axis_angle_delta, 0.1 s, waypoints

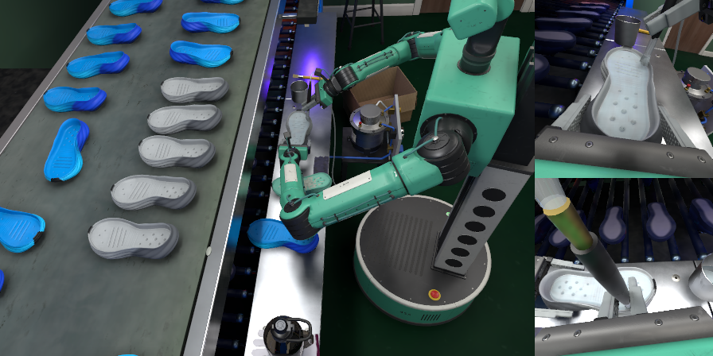R 595 -174 806, 72 29 -63, 39 -92 3, 15. L 591 -44 723, 22 -89 -41, -97 -24 0, 97. Base. Camera 151 981 1920, 32 -53 -78, -92 -38 -11

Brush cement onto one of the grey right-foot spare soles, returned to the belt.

right position: -1.9 11.3 0.4; rotation: 0.45 0.87 -0.20 0.8; gripper: 0.0
left position: 0.0 0.0 -0.1; rotation: -0.47 -0.60 0.64 0.4; gripper: 9.1
base: 0.0 0.0 0.0
